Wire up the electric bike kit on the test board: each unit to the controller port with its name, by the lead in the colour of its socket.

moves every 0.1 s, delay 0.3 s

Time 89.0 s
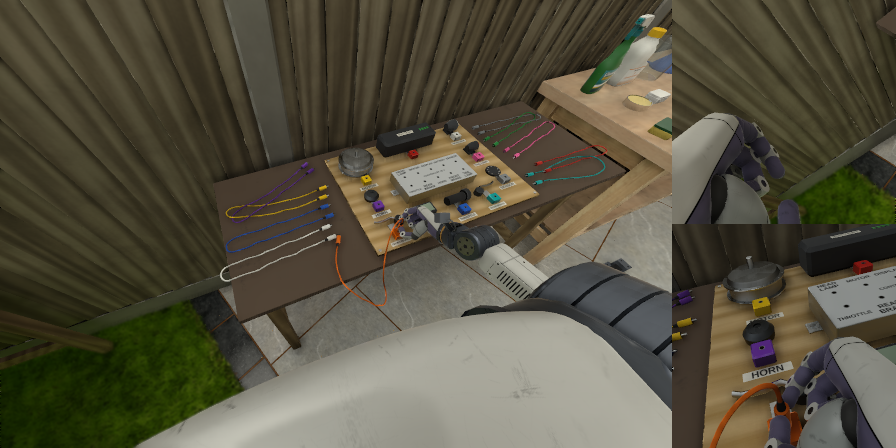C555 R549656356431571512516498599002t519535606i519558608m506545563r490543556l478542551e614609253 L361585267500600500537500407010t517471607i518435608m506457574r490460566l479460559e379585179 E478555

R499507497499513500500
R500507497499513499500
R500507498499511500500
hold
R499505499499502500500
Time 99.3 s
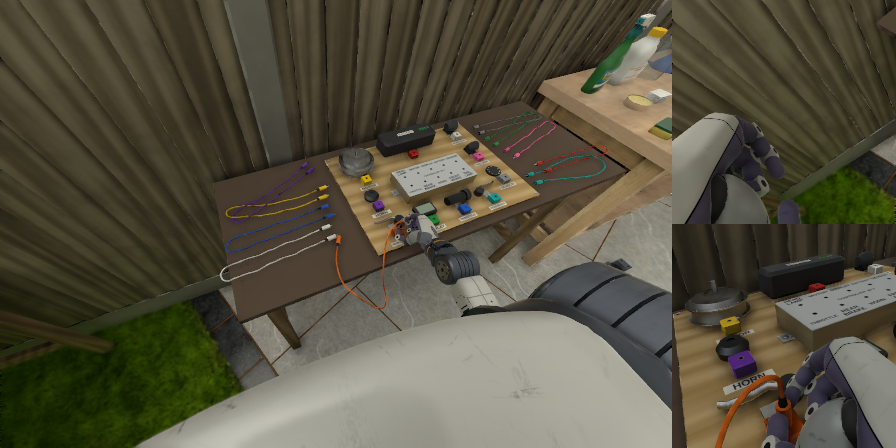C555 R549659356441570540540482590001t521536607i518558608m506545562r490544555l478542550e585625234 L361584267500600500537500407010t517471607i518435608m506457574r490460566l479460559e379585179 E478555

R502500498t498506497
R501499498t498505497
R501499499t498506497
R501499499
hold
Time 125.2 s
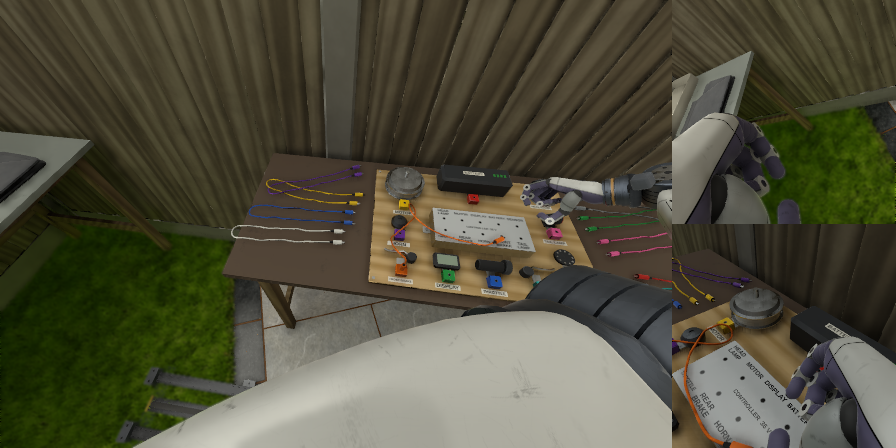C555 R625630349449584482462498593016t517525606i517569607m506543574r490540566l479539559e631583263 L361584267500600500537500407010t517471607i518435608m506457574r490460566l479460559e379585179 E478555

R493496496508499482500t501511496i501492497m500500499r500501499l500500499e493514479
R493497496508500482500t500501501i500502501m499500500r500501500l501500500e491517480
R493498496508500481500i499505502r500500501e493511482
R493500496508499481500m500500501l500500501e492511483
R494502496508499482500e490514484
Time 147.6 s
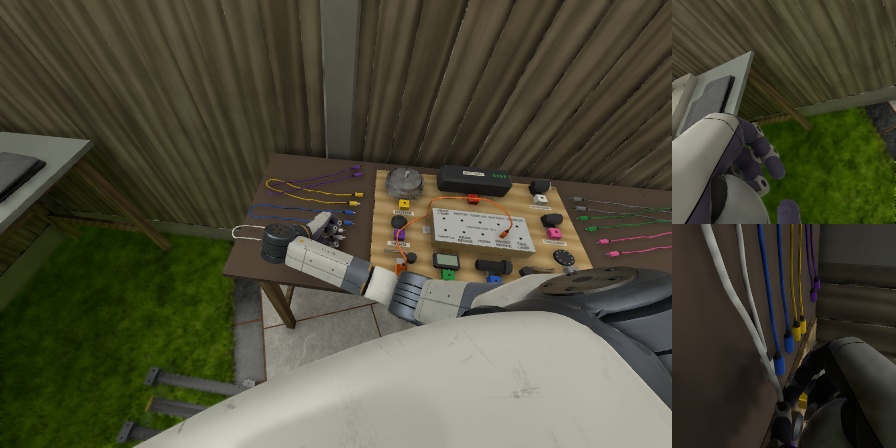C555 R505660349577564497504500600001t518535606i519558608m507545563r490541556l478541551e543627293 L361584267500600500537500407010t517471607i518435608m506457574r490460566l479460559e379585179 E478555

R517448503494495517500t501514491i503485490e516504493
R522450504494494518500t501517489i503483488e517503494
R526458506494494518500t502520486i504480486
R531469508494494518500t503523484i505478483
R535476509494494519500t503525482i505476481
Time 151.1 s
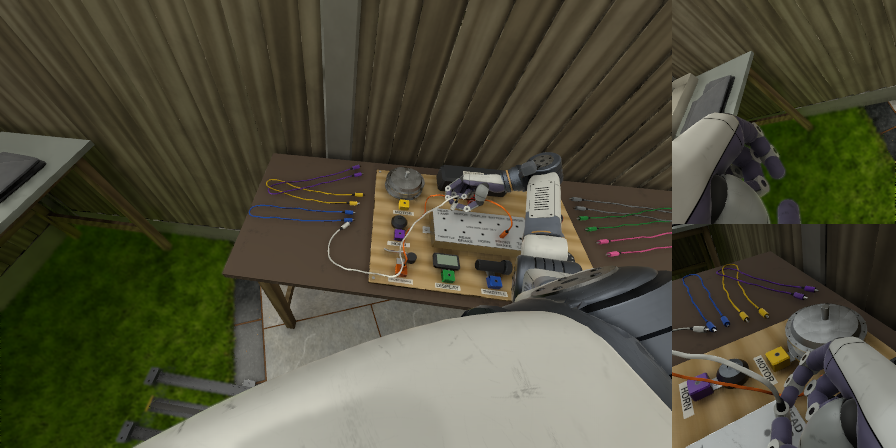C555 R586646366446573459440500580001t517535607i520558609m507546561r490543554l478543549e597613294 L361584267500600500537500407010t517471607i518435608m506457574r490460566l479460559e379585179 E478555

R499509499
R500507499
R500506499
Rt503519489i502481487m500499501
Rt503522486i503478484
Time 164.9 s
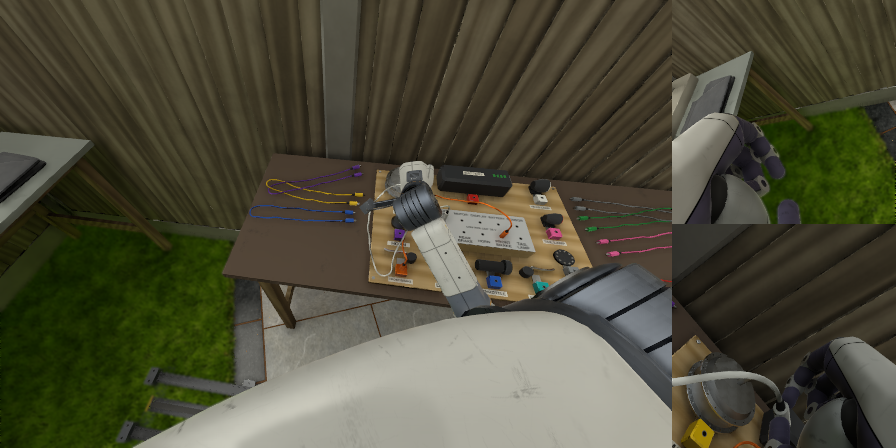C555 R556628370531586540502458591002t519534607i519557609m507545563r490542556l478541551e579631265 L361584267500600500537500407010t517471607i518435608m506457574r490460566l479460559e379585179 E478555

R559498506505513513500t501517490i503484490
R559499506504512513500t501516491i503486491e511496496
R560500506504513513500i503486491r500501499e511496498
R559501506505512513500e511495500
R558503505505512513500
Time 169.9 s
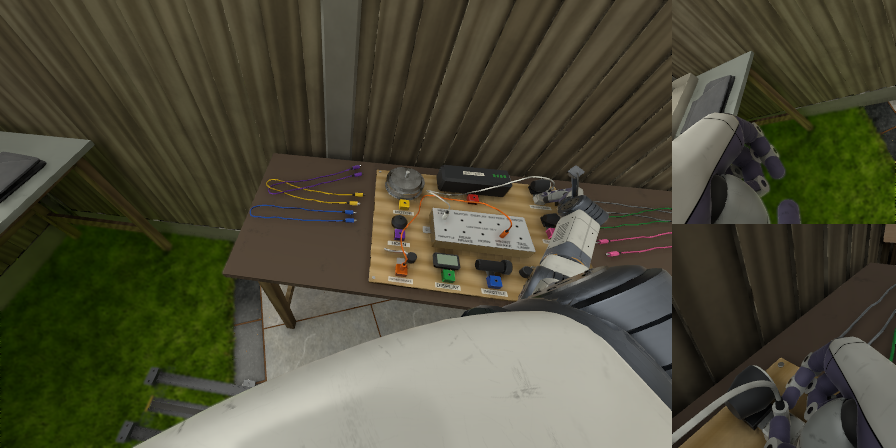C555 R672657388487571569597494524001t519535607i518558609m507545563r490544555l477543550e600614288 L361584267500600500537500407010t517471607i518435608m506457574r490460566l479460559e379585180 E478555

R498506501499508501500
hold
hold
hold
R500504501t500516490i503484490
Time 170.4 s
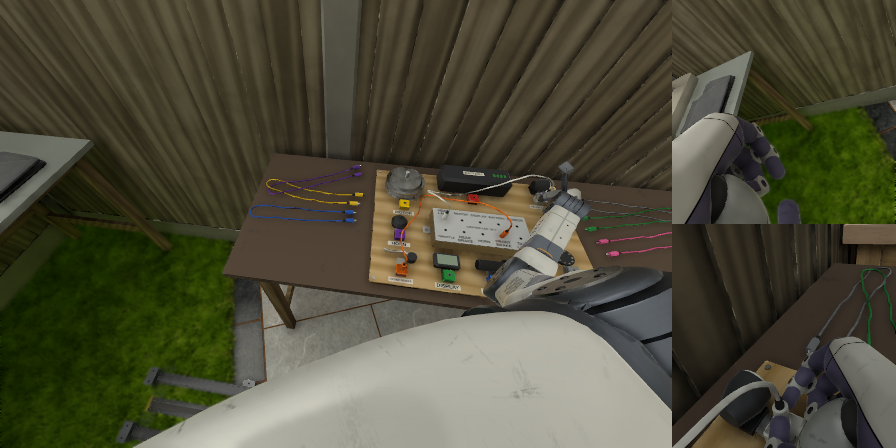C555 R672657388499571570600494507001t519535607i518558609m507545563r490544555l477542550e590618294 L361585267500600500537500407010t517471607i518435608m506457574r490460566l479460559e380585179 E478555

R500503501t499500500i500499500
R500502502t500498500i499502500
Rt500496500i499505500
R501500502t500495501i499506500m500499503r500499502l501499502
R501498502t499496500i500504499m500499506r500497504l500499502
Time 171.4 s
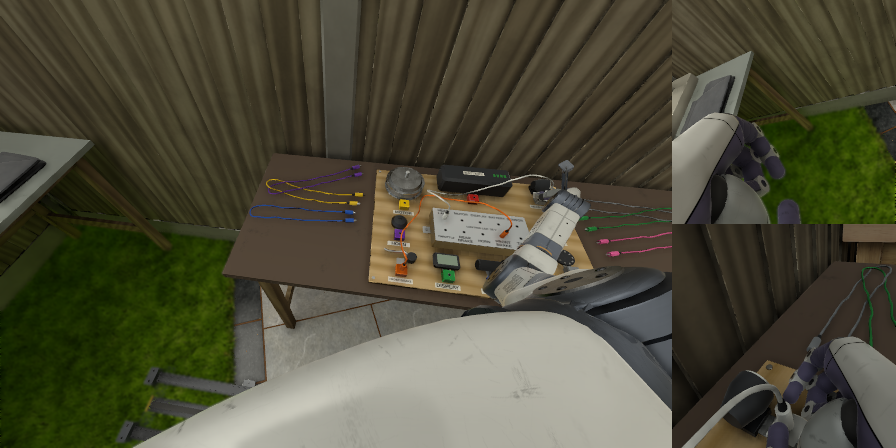C555 R672657389499571570600495507009t518530607i518564608m507544569r490541561l478541553e589617295 L361584267500600500537500407010t517471607i518435608m506457574r490460566l479460559e379585179 E478555

Rt500504500i501495500r500499504l501499504
R499500500t500505500
Rt500501500i501495500
Rt500498500
Rt501509494i502490494m500500499r500500499l500500498
Rt503521487i504482487m500500497r500500497
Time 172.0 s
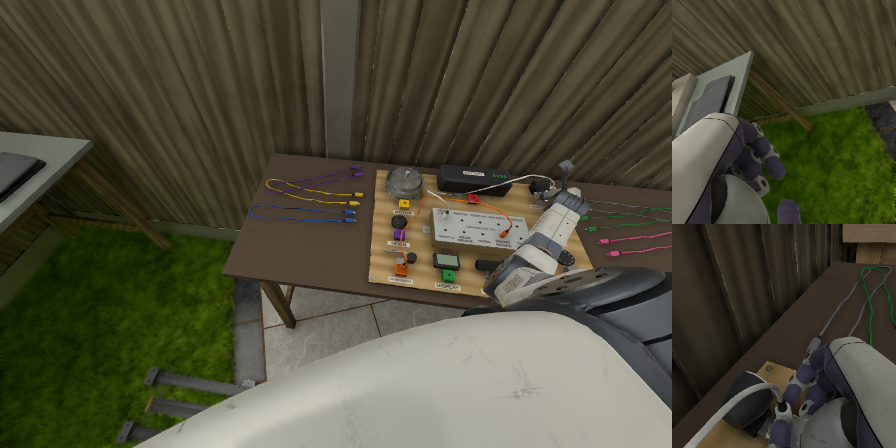C555 R672657389499571570600495507003t518533607i518559608m507543574r490540566l479539560e589617295 L361584267500600500537500407010t517471607i518435608m506457574r490460566l479460559e379585179 E478555

Rt504528480i505476480l501500497
Rt504526482i505477482m500500497r500500497
Rt503524484i505478484m500500497r500500497l501501497
Rt502520487i504481487m500500497r500500497
Rt502516490i503485490m500500497r500500497l500500498
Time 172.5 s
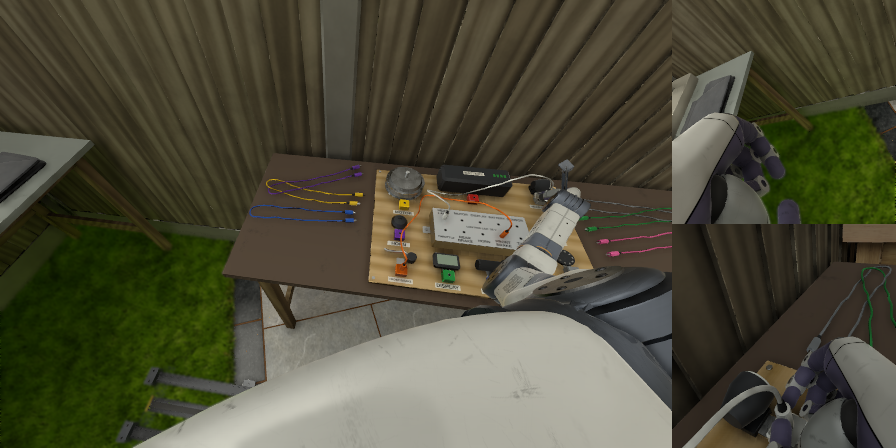C555 R672657389499571570600495507002t518534606i519557608m507543571r490540564l479539558e589617295 L361584267500600500537500407010t517471607i518435608m506457574r490460566l479460559e379585179 E478555

Rt502514491i503486491m500500497r500500497l500500498
Rm500500497l500500498
Rm500500497r500501497l500501498
hold
Rt501514492m500501498l500501499
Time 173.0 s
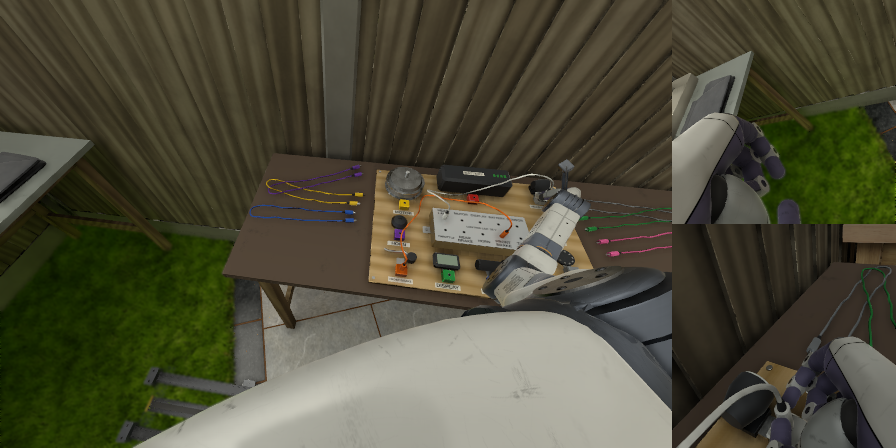C555 R672657389499571570600494507001t518534607i518558608m507544566r490540559l479540553e589617295 L361584267500600500537500407010t517471607i518435608m506457574r490460566l479460559e379585179 E478555

Rr499501499l500501499
R500500501500499500500
R500500501500492500500t502517490i504484489m500501500r500502499
R501500501500485500500l500501499
R501500500500480500500t502514492i503486491
R501501500500482500500
R501503499500492500500t501516491i503485491e518490491
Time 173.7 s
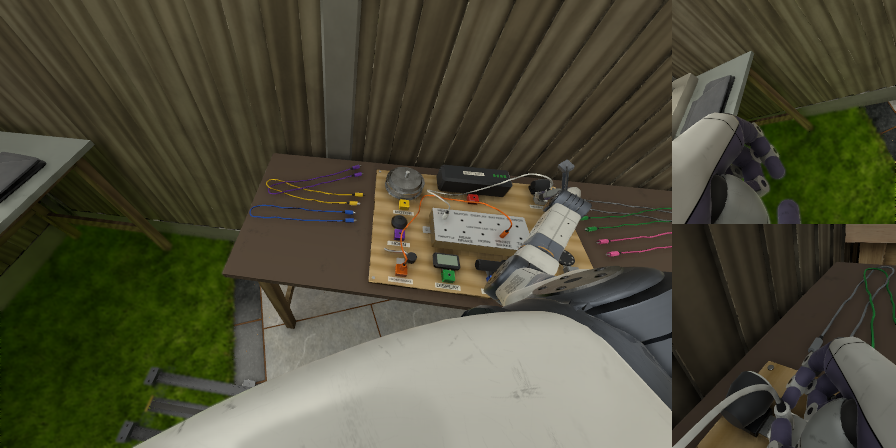C555 R672657389497571570599494510002t518534607i518558608m507545562r490542556l478541551e591617294 L361584267500600500537500407010t517471607i518435608m506457574r490460566l479460559e379585179 E478555

R500505500501504500500t502519488i504483488
R499507500501511500500t501521486i504480486
R498508500500514500500t502524484i505478483
R498508500499515501500t502526481i506476481
R498509500499514501500t503529478i507474478
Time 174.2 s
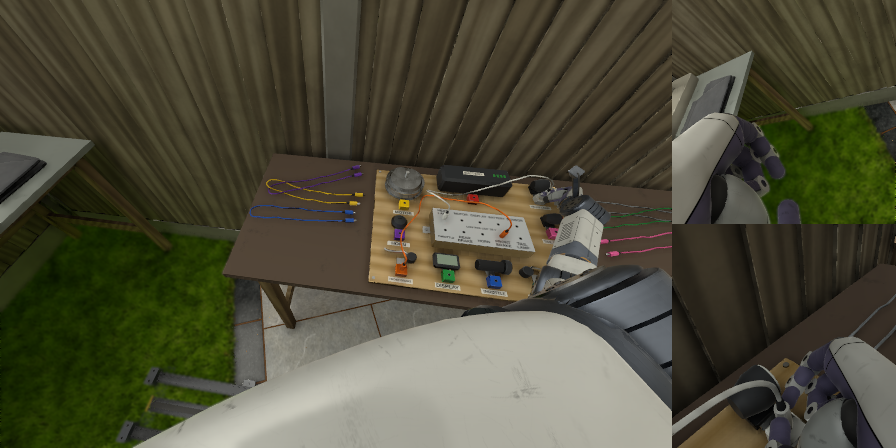C555 R672657389485571568596494528002t519534606i519557608m507545563r490543556l478542550e602612288 L361584267500600500537500407010t517471607i518435608m506457574r490460566l479460559e379585180 E478555

R498509500500510501500
hold
Rt501528478i506474479
hold
hold
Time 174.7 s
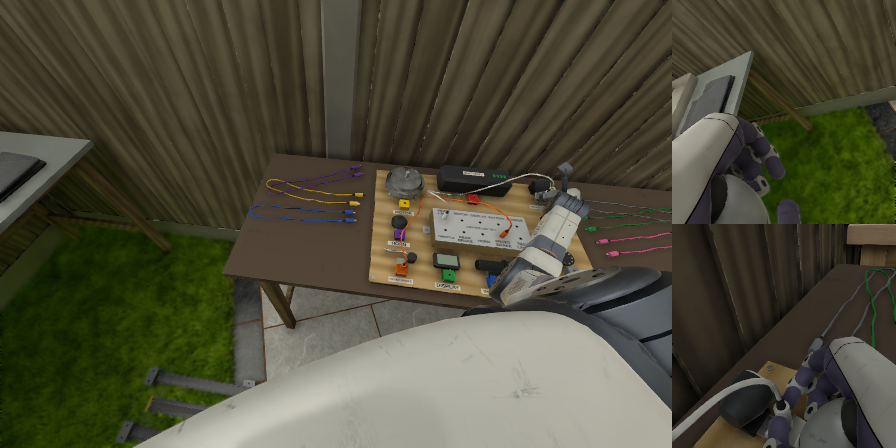C555 R672658389499571571599493508002t520535607i518557607m507545563r490543556l478542550e591617294 L361585267500600500537500407010t517471607i518435608m506457574r490460566l479460559e380585180 E478555

R499507500499492499500
R499506500499485498500
R499507499500481499500
R500507499500482500500
R499508499500490500500
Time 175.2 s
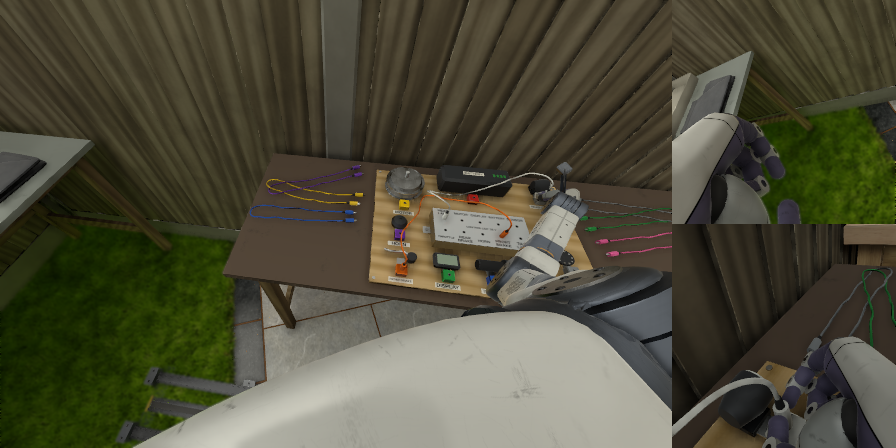C555 R672658389499571571599492510002t521535607i519558607m507545563r490543556l478542550e592617293 L361585267500600500537500407010t517471607i518435608m506457574r490460566l479460559e380585179 E478555

R498509499500502498500
R497511500500510499500
R497511500500514500500
R497511500500515501500
R497510499499515501500
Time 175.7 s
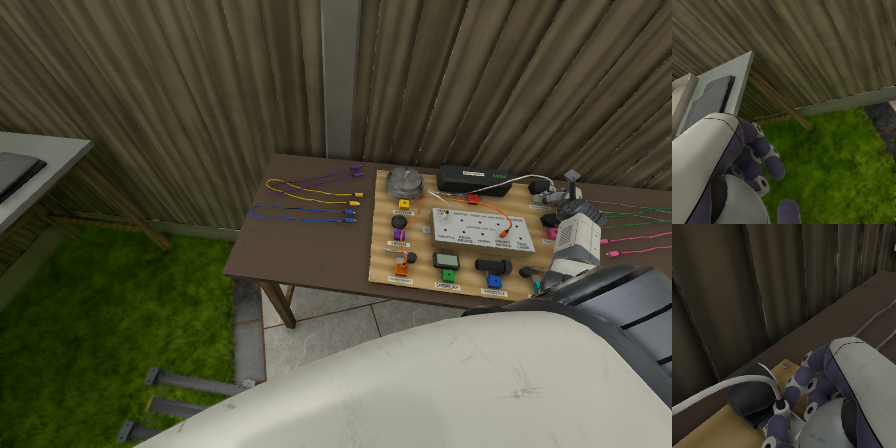C555 R672658389487571569595489529002t521535607i519558607m507545563r490543556l478542550e604612286 L361585267500600500537500407010t517471607i518435608m506457574r490460566l479460559e379585180 E478555

R497511500499511501500
hold
hold
hold
R499507499t499526480i505474480
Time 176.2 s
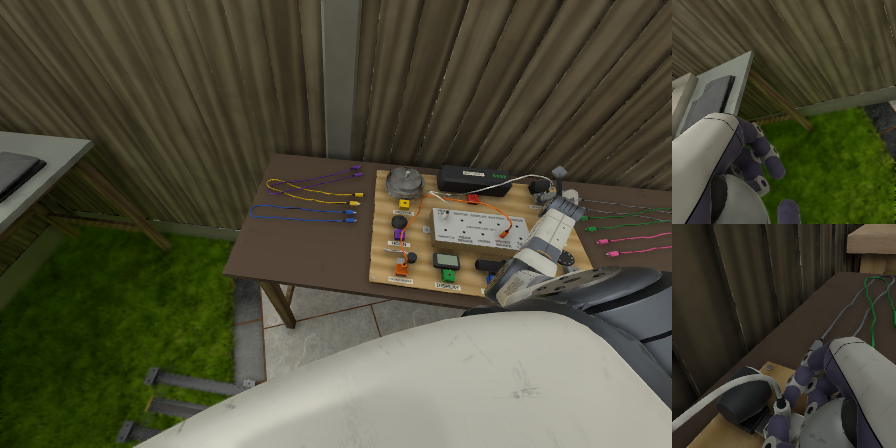C555 R672659389503570571599488508001t521535606i519558607m507545563r490543556l478542550e589618294 L361585267500600500537500407010t517471607i518435608m506457574r490460566l479460559e380585180 E478555

R499503500t498522484i504477484m500500499
R499501500t497518487i503480487r499501499
R499499500t496514491i502484491
Rt496511493i502488493
Rt496509494i501489494
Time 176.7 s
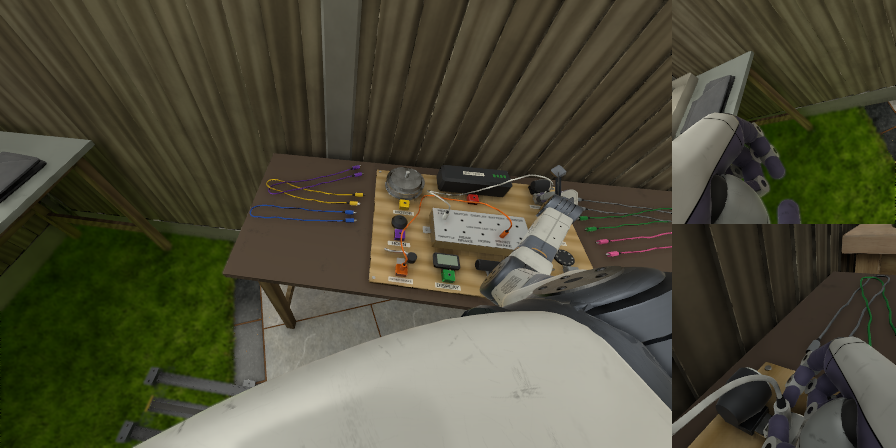C555 R672659389504571571599488507001t521535607i519558608m507545562r490543556l478542550e588618295 L361585267500600500537500407010t517471607i518435608m506457574r490460566l479460559e379585179 E478555

Rt497508494i499491495m500500501
R500499499t497507495i498492496r500500501
Rt498507496
hold
R500500499t499506496
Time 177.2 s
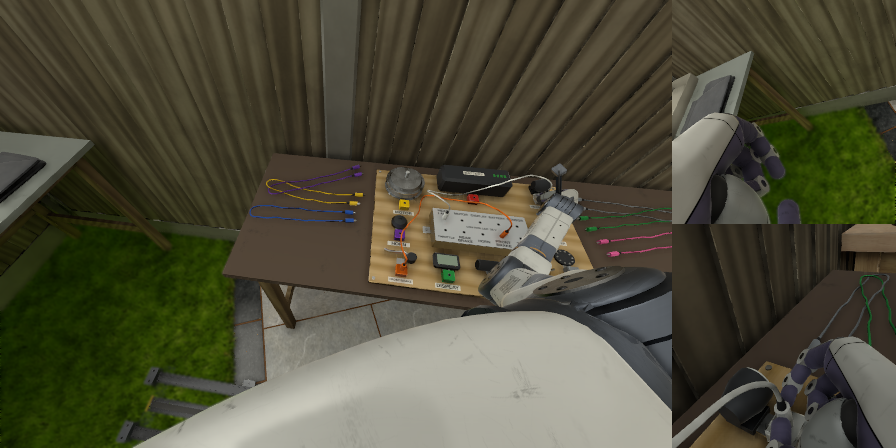C555 R671659389503571571599489506002t518534606i520557608m507545562r490544555l478542550e588618295 L361584267500600500537500407010t517471607i518435608m506457574r490460566l479460559e379585179 E478555

R500499499t499506497i502492496
hold
Ri501493496
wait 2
R500499499t500503498i501496498
Rt501500500i501500500
Rt500498500i500502500
Rt500495500i500504500
Rt500496500
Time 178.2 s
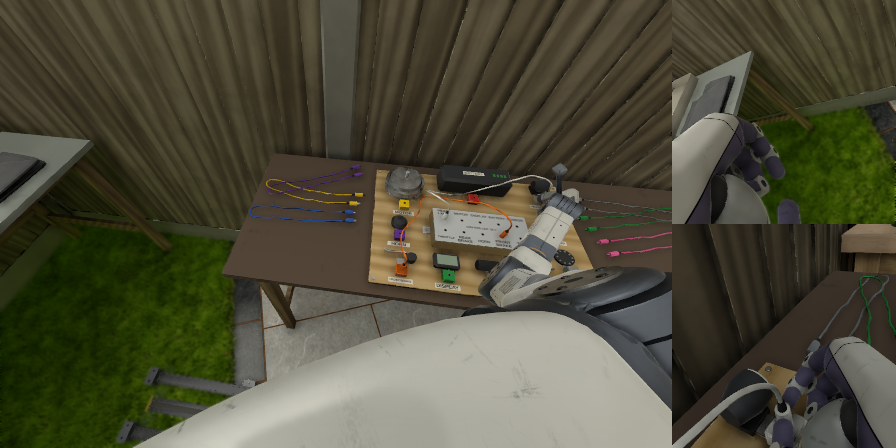C555 R671658388503571571599489506003t516534606i518558608m507545563r490544556l478542550e587618294 L361584267500600500537500407010t517471607i518435608m506457574r490460566l479460559e379585179 E478555

Rt500499500i499503500m500499502r500499502l500499501
Rt501501500m500498506r500498503l500499503
R499499500i500501499m500498507r500498507l501498506
R499495496t501501500i500500499m500499507r500499504l501499504
R499487488m499500505r500500504l501498504
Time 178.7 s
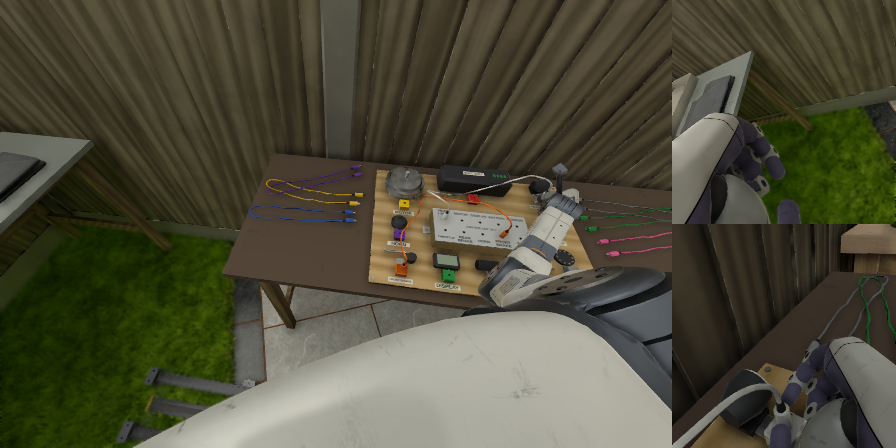C555 R671658388504571571599489506008t516530607i518562609m507545564r490543557l478542551e587618294 L361584267500600500537500407010t517471607i518435608m506457574r490460566l479460559e379585179 E478555

R497479480499499499500m499501504r500500502l501498503
R493473477499498499500r500500502l501499503
R485468480497496497500r500500502
R474464486494493494500
R464461492491489491500r500499501
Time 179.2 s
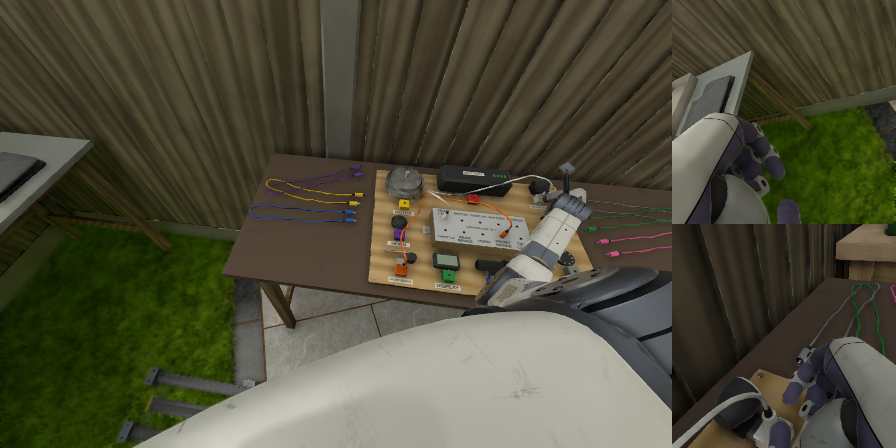C555 R670652383504571570599488507007t517531607i518563608m506543573r490541564l479538558e586621290 L361584267500600500537500407010t517471607i518435608m506457574r490460566l479460559e379585179 E478555

R457462495490487490500r500499501
R453468496490487490500
R449473497490487490500
R446481497489486490500
R444488497489486490500
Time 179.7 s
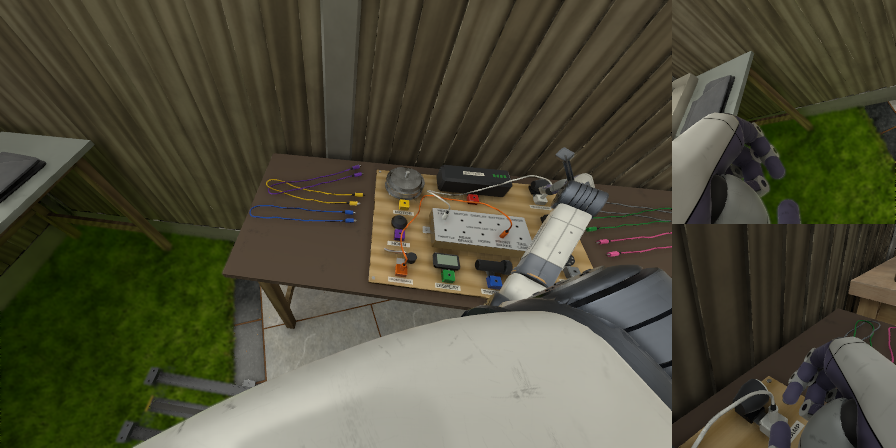C555 R655635377503579562595478523007t517531607i518563608m506544574r490540566l479539559e582627279 L361584267500600500537500407010t517471607i518435608m506457574r490460566l479460559e379585179 E478555

R442493497490487490500
R441495497490487490500e492505486
R441496497490487491500e494504489
R442496497490487491500e495503492
R442496497490488491500e493503496
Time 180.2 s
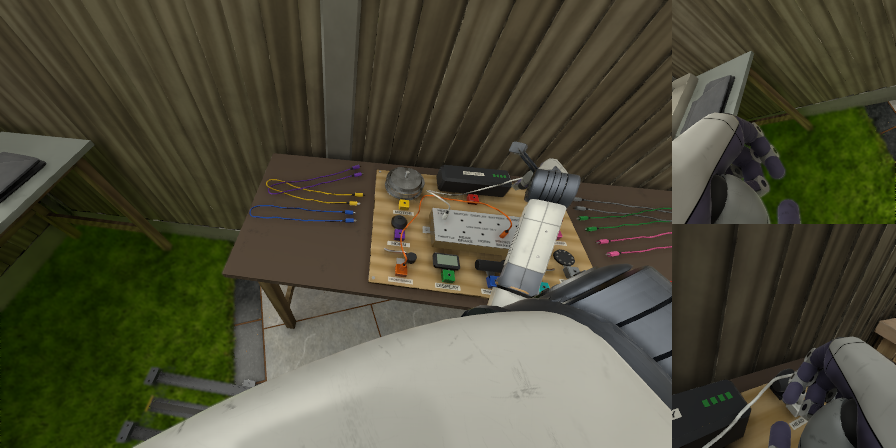C555 R628627375506588548582469547007t517531607i518563608m506544574r490540566l479539559e578630272 L361584267500600500537500407010t517471607i518435608m506457574r490460566l479460559e379585179 E478555

R442496497490488490500
R442496496490487490500
R442497496490487491500
R443497496490488491500
R442496497490488491500
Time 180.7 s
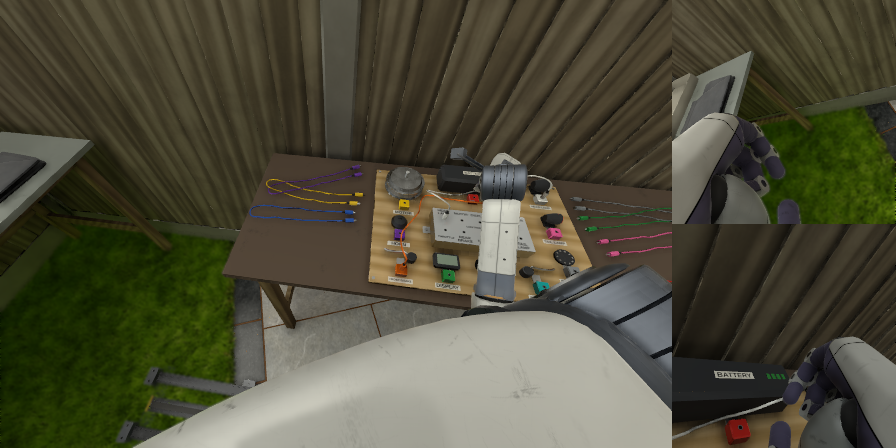C555 R599625373513593534564466569007t517531607i518563608m506544574r490540566l479539559e574632268 L361584267500600500537500407010t517471607i518435608m506457574r490460566l479460559e379585179 E478555

R442496497490488491500e491499515
R441496496490487491500
R441496496490487490500
R442496496490488491500
R442497496490488491500
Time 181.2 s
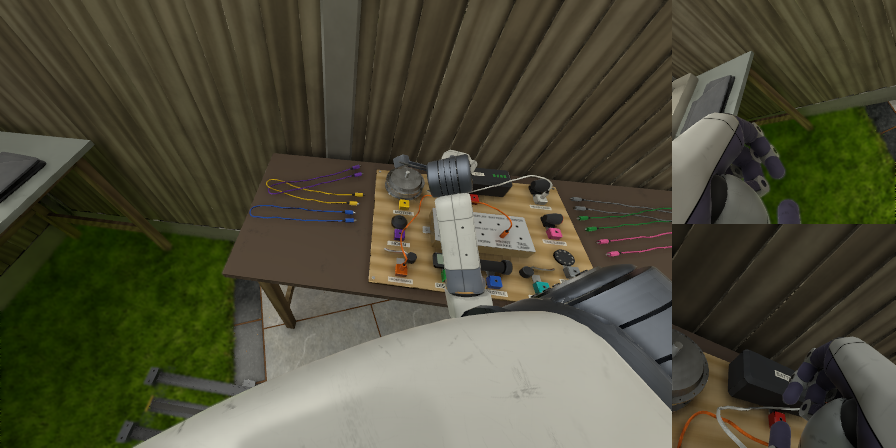C555 R571624370523595521543471585007t517531607i518563608m506544574r490540566l479539559e569632273 L361584267500600500537500407010t517471607i518435608m506457574r490460566l479460559e379585179 E478555

R443497496490488491500
R451497497491489492500
R461498497493492494500e483495517
R475499498496495496500
R489499499
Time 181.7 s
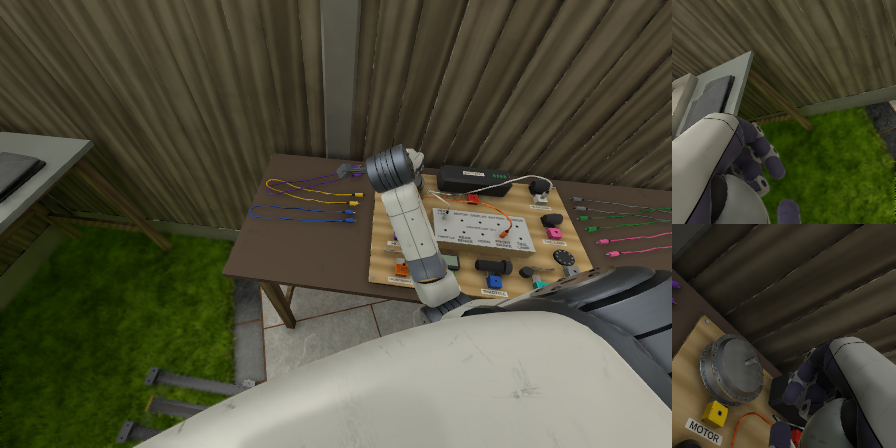C555 R543622368535593512520481596007t517531607i518563608m506544574r490540566l479539559e559631283 L361585267500600500537500407010t517471607i518435608m506457574r490460566l479460559e379585179 E478555

R497500500499499500500
hold
hold
B501501500
B505508500
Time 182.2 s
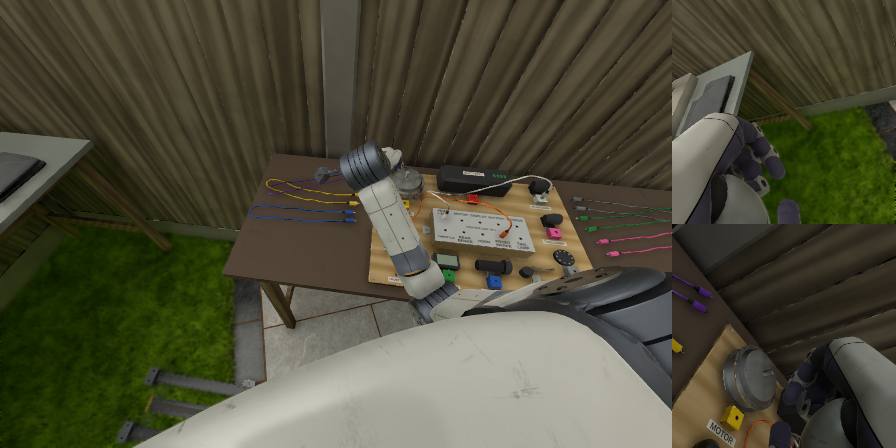C555 R534621367539592509513485598007t517531607i518563608m506544574r490540566l479539559e554630288 L361585267500600500537500407010t517471607i518435608m506457574r490460566l479460559e379585179 E478555

B512521501
B520533501
B523539501
B520534501
B513522501
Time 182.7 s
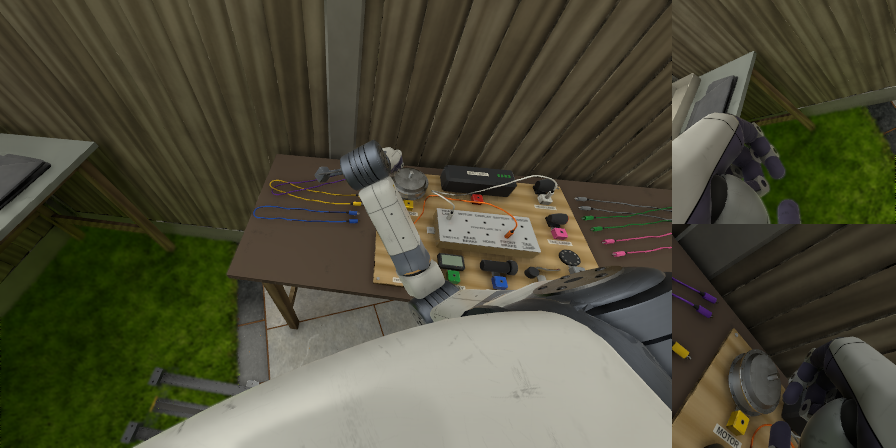C555 R533621367538592509513485598007t517531607i518563608m506544574r490540566l479539559e554630288 L361584267499600500537501407010t517471607i518435608m506457574r490460566l479460559e379585179 E478555

hold
hold
hold
hold
hold
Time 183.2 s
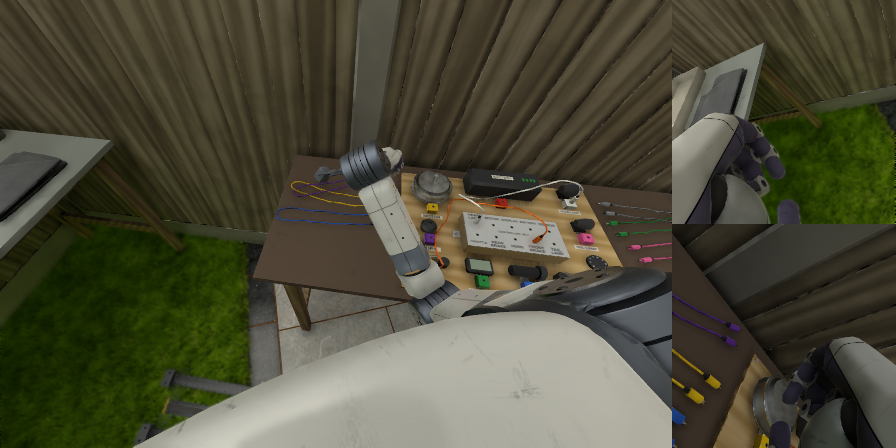C555 R535621367539592509513485598007t517531607i518563608m506544574r490540566l479539559e555630288 L362585267500600500537500407010t517471607i518435608m506457574r490460566l479460559e380585179 E478555

hold
hold
hold
hold
hold
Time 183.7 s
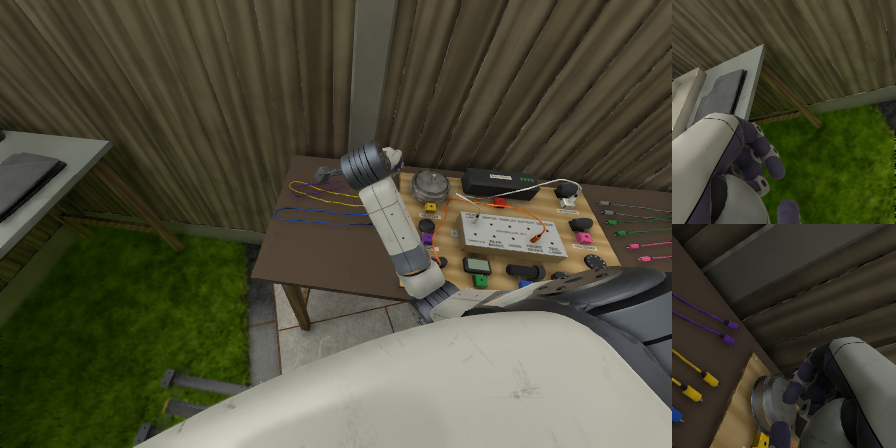C555 R535621367539592509512485598007t517531607i518563608m506544574r490540566l479539559e555630288 L361585267500600500537500407010t517471607i518435608m506457574r490460566l479460559e380585179 E478555

hold
R500514500498498498500t500498500i500502500
R500530500496495496500
R500544500494493494500e519504487
R500548500494492494500e522502488
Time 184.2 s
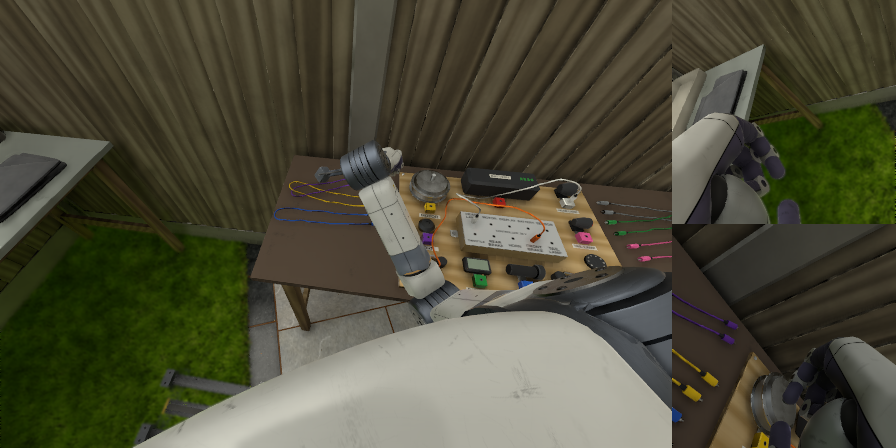C555 R534621367539592509512485598007t517531607i518563608m506544574r490540566l479539559e554630288 L361585267500600500537500407010t517471607i518435608m506457574r490460566l479460559e379585179 E478555

R500550500494492494500e519502489
R500549500494492494500
R499542500494493495500
R500531500496494496500
R500518500
